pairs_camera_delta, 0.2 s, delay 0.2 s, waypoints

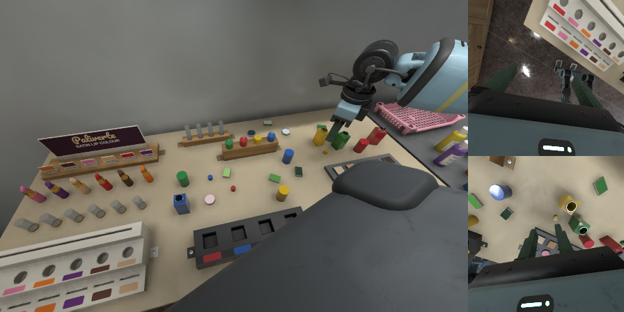R 299 -68 542, -1 64 77, 59 -62 52, 35. L -422 257 152, 0 64 77, 85 -41 34, 110. Base. Head -32 50. Camera 1259, 0 -64 -77

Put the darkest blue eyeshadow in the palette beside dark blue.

R: position x=-93 y=-36 z=+27 rotation rx=+0.5 ry=+0.6 rz=+0.8 | L: position x=+0 y=+0 z=+0 | base forward=+0 left=+0 turn_left=+0.0 | head pan=+0.4 tilt=-0.1
